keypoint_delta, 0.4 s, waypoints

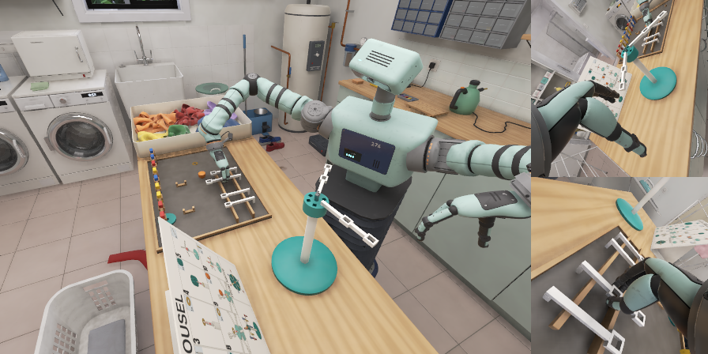R -147 607 790, 0 100 0, 41 0 -91, 13, tips 13 26 104, 17 51 105, 4 52 105. L 331 338 286, 0 100 -1, 97 0 -22, 81, tips 13 10 103, 18 -89 104, 3 -90 105. Base. Camera 647, 1 60 80, 100 -2 0

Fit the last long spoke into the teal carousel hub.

R510398489508501483497500506t502517494i499489496m500494497 L500500500t500500500 B500500500
